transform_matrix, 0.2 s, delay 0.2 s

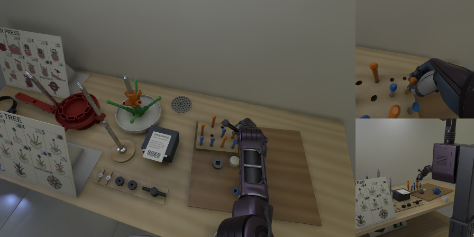R 581 -463 90, 25 28 -93, 74 -67 0, 5, tips 13 28 104, 20 46 105, 5 46 105, -9 36 47, -18 35 43. Base. Camera 188 -285 747, 56 6 -83, 4 -100 -5
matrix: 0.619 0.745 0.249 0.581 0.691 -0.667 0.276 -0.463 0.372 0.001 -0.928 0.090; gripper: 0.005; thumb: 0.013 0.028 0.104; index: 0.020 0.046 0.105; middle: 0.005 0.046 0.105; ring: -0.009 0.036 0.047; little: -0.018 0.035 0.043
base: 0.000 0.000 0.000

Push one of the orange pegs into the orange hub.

matrix: 0.619 0.745 0.249 0.581 0.691 -0.667 0.277 -0.462 0.373 0.001 -0.928 0.126; gripper: 0.000; thumb: 0.014 0.037 0.102; index: 0.019 0.042 0.104; middle: 0.005 0.040 0.103; ring: -0.009 0.035 0.048
base: 0.000 0.000 -0.001
